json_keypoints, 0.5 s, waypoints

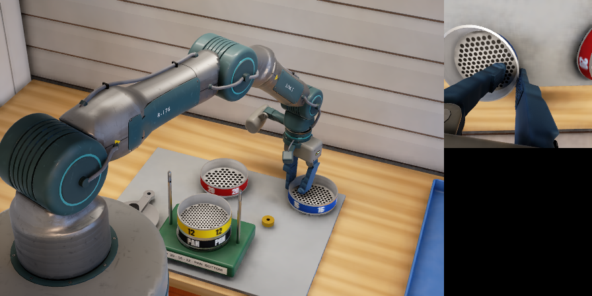R 603 -427 33, -1 1 -100, 61 79 0, 24. Base. Camera -834 -267 1203, 80 1 -60, 3 -100 2
{"arm": {"points": [604.1, -427.9, 152.7, 589.6, -444.3, 32.7, 616.6, -409.6, 32.8]}, "base": [0.0, 0.0, 0.000]}

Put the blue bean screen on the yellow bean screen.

{"arm": {"points": [603.2, -428.7, 150.6, 596.1, -435.6, 30.6, 608.4, -419.9, 30.6]}, "base": [-0.1, 0.0, 0.000]}
